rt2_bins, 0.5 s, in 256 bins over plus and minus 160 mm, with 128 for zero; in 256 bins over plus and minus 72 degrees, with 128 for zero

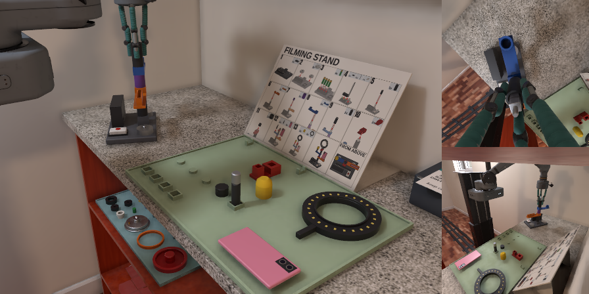R 484 325 1131, 0 0 -100, 100 6 0, 31. Camera -2 -810 1386, 52 74 -43, 82 -57 -1

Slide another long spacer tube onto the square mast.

0 128 128 128 127 128 128 145
